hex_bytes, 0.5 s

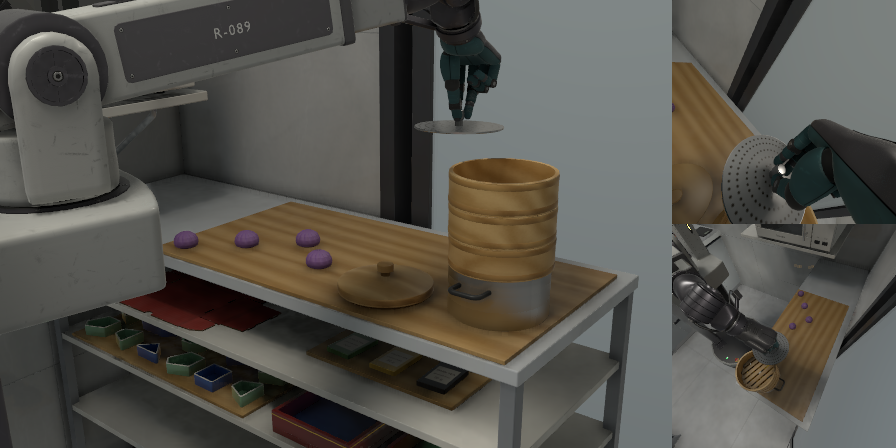R 186 211 1206, 0 100 1, 46 -1 89, 7, tips 15 37 121, 24 61 123, 6 57 123, -8 28 65, -17 31 57. Base. Camera 523, -1 31 95, 100 2 0

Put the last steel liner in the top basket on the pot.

4245E88667F680884CFFF800800800800800800800800800800800800800800800800800800
